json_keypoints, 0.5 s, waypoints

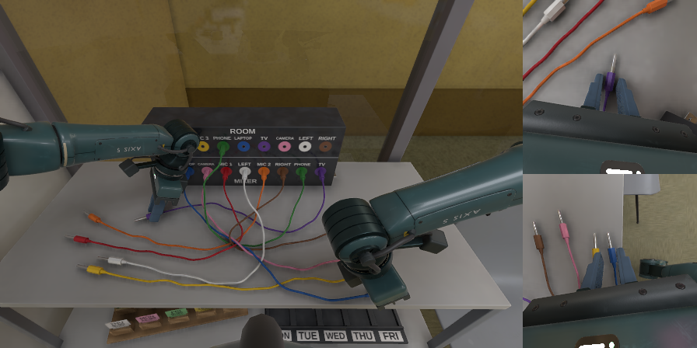R 320 -209 850, 11 -48 -87, -98 -21 0, 23. L 507 257 815, -20 44 -88, 92 40 -1, 23. Base. Head 0 41. Camera 113 0 1283, 75 0 -66, 0 -100 0
{"right": {"points": [307.4, -152.0, 954.5, 340.9, -204.8, 849.9, 299.3, -213.7, 849.7]}, "left": {"points": [531.3, 204.6, 920.6, 526.9, 265.9, 815.3, 488.0, 248.7, 815.6]}, "base": [0.0, 0.0, 0.000], "head": [0.002, 0.720]}

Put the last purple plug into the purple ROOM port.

{"right": {"points": [307.4, -151.9, 954.8, 340.9, -204.8, 850.2, 299.3, -213.6, 850.0]}, "left": {"points": [531.4, 204.9, 920.6, 516.8, 261.6, 815.3, 498.0, 253.3, 815.4]}, "base": [-0.5, 0.1, 0.001], "head": [0.001, 0.719]}
